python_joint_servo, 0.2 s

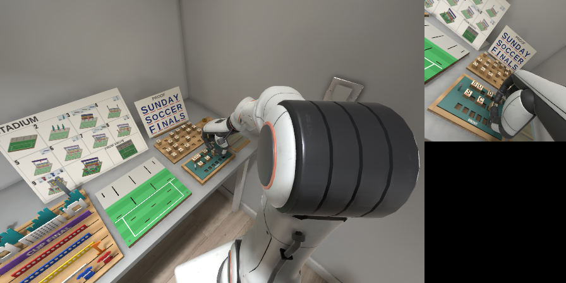R joints 26 -3 128 36 43 -92, 519 -94 44, 0 0 -100, 93 37 0, 2, tips 25 49 155, 26 83 157, 9 64 89, -14 60 80, -31 60 72. Torso joints 370. Camera 17 124 637, 66 -27 -70, -38 -92 0
arm.servo_j([0.445, -0.045, 2.236, 0.623, 0.754, -1.608])
arm.gripper.move(0.002)
arm.move_thumb(0.025, 0.049, 0.155)
arm.move_index(0.026, 0.083, 0.157)
arm.move_middle(0.009, 0.064, 0.089)
arm.move_ring(-0.014, 0.060, 0.080)
arm.move_little(-0.031, 0.060, 0.072)
torso.move(0.370)

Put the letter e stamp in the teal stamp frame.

arm.servo_j([0.445, -0.039, 2.243, 0.638, 0.744, -1.619])
arm.gripper.move(0.000)
arm.move_thumb(0.025, 0.056, 0.152)
arm.move_index(0.027, 0.077, 0.154)
arm.move_ring(-0.015, 0.061, 0.080)
